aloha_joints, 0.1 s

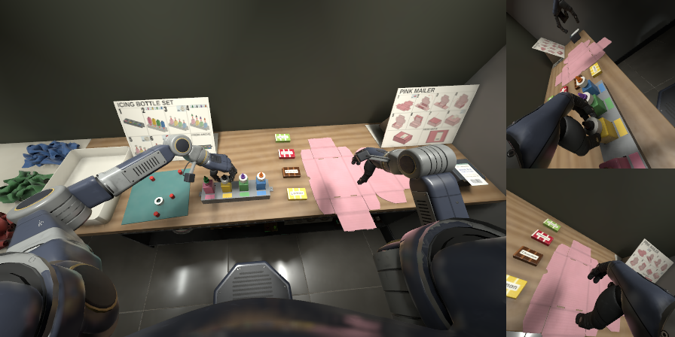R joints 97 50 -77 116 43 -81 19, 409 -402 217, 0 0 -100, 97 -26 0, 68, tips 15 5 125, 24 88 125, 6 89 125, -10 41 66, -21 39 60. L joints 43 66 -95 83 95 -57 -53, 472 82 122, 0 -1 -100, -10 100 -1, 26, tips 15 -25 124, 24 -66 125, 6 -67 125, -10 -43 56, -22 -42 51. Torso joints 720. Base. Camera 104 -6 710, 57 -4 -82, -7 -100 0
[0.759, 1.144, -1.652, 1.449, 1.664, -0.995, -0.923, 0.27, 0.015, -0.025, 0.124, 0.024, -0.066, 0.125, 0.006, -0.067, 0.125, -0.010, -0.043, 0.056, -0.022, -0.042, 0.051, 1.694, 0.865, -1.344, 2.030, 0.749, -1.415, 0.333, 0.71, 0.015, 0.005, 0.125, 0.024, 0.088, 0.125, 0.006, 0.089, 0.125, -0.010, 0.041, 0.066, -0.021, 0.039, 0.060, 0.720, 0.000, 0.000, 0.000]

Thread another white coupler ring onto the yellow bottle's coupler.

[0.680, 1.144, -1.604, 1.331, 1.757, -1.141, -1.185, 0.12, 0.016, -0.048, 0.117, 0.022, -0.054, 0.122, 0.005, -0.055, 0.121, -0.010, -0.043, 0.056, -0.021, -0.041, 0.051, 1.691, 0.866, -1.343, 2.028, 0.750, -1.415, 0.335, 0.71, 0.015, 0.006, 0.124, 0.024, 0.089, 0.125, 0.006, 0.089, 0.125, -0.010, 0.041, 0.066, -0.021, 0.039, 0.060, 0.719, 0.000, 0.000, 0.000]
